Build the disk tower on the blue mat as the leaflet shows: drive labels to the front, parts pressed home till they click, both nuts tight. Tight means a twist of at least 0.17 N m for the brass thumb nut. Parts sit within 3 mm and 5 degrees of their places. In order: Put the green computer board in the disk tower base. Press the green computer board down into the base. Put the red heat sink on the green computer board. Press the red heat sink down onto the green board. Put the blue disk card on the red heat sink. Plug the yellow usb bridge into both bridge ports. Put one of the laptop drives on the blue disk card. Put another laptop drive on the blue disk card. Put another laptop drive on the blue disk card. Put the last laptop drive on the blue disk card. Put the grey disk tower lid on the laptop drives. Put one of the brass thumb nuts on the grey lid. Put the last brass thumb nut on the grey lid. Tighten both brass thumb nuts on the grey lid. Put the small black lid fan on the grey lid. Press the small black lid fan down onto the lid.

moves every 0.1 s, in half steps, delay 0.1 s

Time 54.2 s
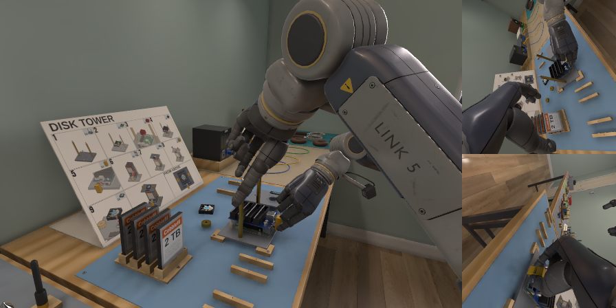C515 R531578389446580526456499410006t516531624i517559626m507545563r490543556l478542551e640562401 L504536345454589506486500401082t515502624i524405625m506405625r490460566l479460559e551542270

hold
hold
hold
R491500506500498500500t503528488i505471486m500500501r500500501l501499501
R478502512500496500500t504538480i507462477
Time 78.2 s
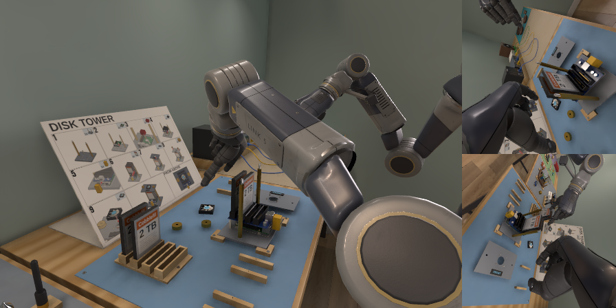C515 R549536438466588532432500427016t516525624i515569625m506543574r490540566l478539559e628549434 L488549386458588521456500410056t515502624i515404625m506457573r490460563l478461556e534531294

L415518446r500500502l501500502
L415516446r500500501
L419516447l500500502
L424516453498500500500l500500502
L440512462
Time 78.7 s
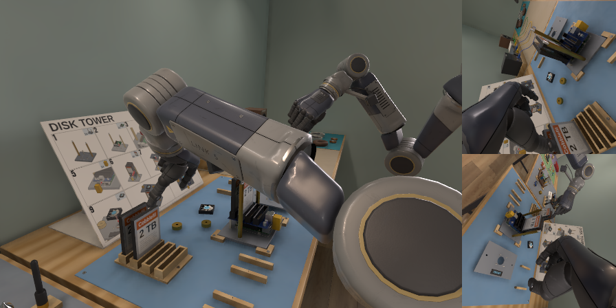C515 R549536437466588532432500427016t516525624i515569625m506543574r490540566l478539559e628549434 L467553373458589521456500410056t515502624i515404625m506457574r490460566l479461559e531527292

L459508473
L481504485
hold
hold
L502498500
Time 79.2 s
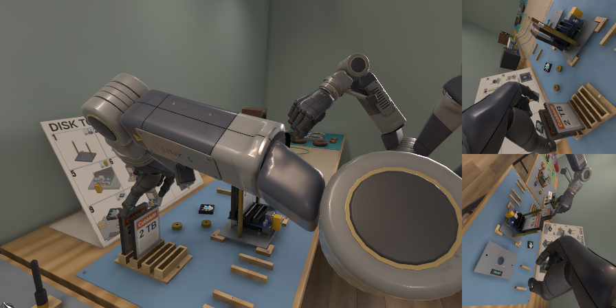C515 R549536437466588532432500427016t516525624i515569625m506543574r490540566l478539559e628549434 L460555368458589520456500410056t515502624i515404625m506457574r490460566l479461560e528523293

hold
L502500500
L502514500500498500500
L502528502
L502532502
L502528500
L502516498
